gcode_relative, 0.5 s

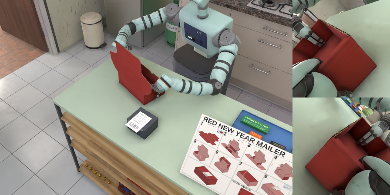R 580 -121 17, -1 -3 -100, 5 100 -4, 5, tips 13 28 104, 18 45 105, 4 47 104. L 595 116 17, 1 5 -100, 5 100 5, 7, tips 14 -32 104, 17 -53 103, 4 -49 105. Base. Camera 1350 888 1102, -47 -53 -71, -75 66 1

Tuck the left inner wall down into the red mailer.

T1 G91 G1 X-1.0 Y4.0 Z1.3 A-0.3 B-0.1 C0.0 S0.0
T2 G91 G1 X-1.0 Y4.0 Z0.2 A-0.1 B-0.1 C0.0 S0.0
M100 (base) -49.4 74.9 12.9
